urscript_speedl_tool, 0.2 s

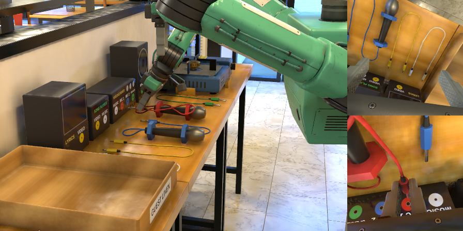R -112 495 1608, -48 87 12, -26 -1 -96, 13. L -31 238 1321, 0 100 0, -6 0 -100, 110. Base. Camera 541, 0 31 95, 100 0 0

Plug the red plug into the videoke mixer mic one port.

speedl(in_tool([-0.045, -0.017, 0.004, -0.03, 0.01, -0.03]), a=5) # right
rq_move(255) # right
speedl(in_tool([0.000, 0.000, 0.000, 0.00, 0.00, 0.00]), a=5) # left
rq_move(0) # left
set_base([0.000, 0.000, 0.00])
